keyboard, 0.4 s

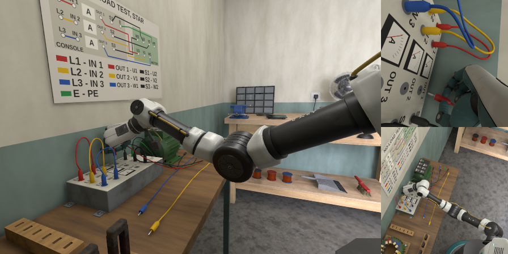R -288 199 673, -45 66 60, -80 0 -60, 0, tips 18 36 106, 20 56 108, 6 45 62, -10 44 55, -22 42 50. Base. Camera 306, 0 17 99, 100 2 0

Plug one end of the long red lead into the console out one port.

> f2 ring 1 0 1
